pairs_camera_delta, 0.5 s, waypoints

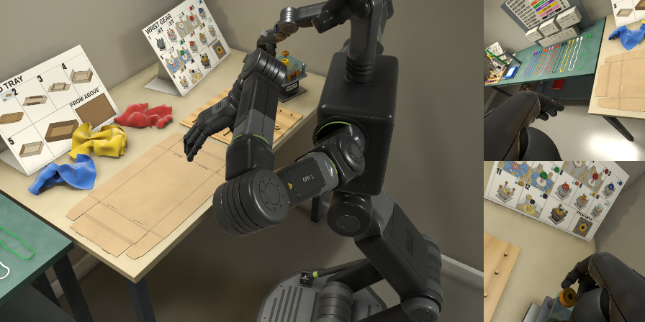R 95 -388 1913, 3 77 64, -63 -48 61, 28, tips 15 18 125, 15 76 126, 7 45 70, -10 40 62, -22 40 55. L -56 -29 1106, 3 77 63, 100 -7 4, 96, tips 15 12 123, 21 -106 124, 4 -106 125, -13 -107 122, -28 -104 102. Base. Camera 1069, -3 -77 -64

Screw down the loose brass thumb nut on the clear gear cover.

R: position x=+41 y=-1 z=+0 rotation rx=+0.0 ry=+0.2 rz=-0.1 grip=-3 thumb thumb_x=+0 thumb_y=+0 thumb_z=+0 index index_x=-1 index_y=-2 index_z=-1 middle middle_x=+0 middle_y=-1 middle_z=+4 ring ring_x=+0 ring_y=+0 ring_z=+3 little little_x=+1 little_y=-1 little_z=+4 | L: position x=+0 y=+0 z=+0 | base forward=+0 left=+0 turn_left=+0.0
